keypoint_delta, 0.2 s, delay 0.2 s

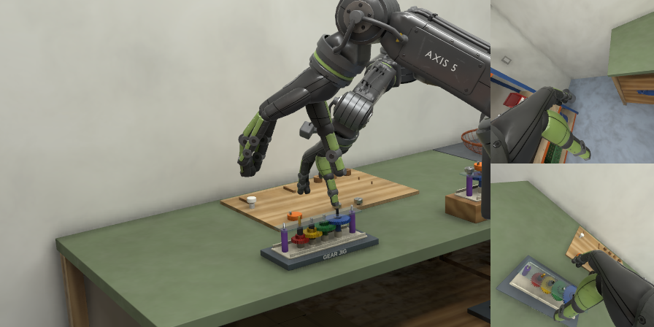R 126 538 1676, -1 100 -1, -51 0 86, 96, tips 16 -10 123, 23 104 125, 6 102 126, -10 41 66, -21 39 59. L 49 293 1041, 0 100 0, 94 0 -34, 96, tips 15 12 123, 21 -106 124, 4 -106 125, -13 -107 122, -28 -104 102. Base. Camera 1517, -2 26 96, 100 6 0

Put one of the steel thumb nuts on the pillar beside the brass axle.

R500495502496500509505500491t499516500i500485500m500491499r500500500l501500500 L500500500500500500500500500 B500500500
